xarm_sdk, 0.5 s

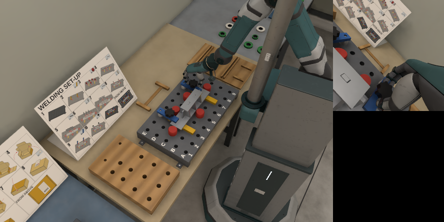R 63 458 936, 0 -1 -100, 4 100 -1, 34, tips 15 21 124, 23 70 125, 6 70 125. Base. Camera -894 151 2050, 54 25 -80, 42 -91 0
arm.set_servo_cartesian([63.2, 457.7, 935.7, -179.6, -0.1, 177.5])
arm.set_gripper_position(305)
arm.move_thumb(14.8, 20.6, 124.4)
arm.move_index(23.3, 69.8, 125.3)
arm.move_middle(5.9, 70.2, 124.9)
base.move(0.0, 0.0, 0.0)

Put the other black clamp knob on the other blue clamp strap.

arm.set_servo_cartesian([63.3, 457.5, 934.5, -179.5, -0.1, 177.5])
arm.set_gripper_position(549)
arm.move_thumb(14.8, 8.8, 124.4)
arm.move_index(23.4, 85.5, 125.3)
arm.move_middle(5.9, 84.5, 125.0)
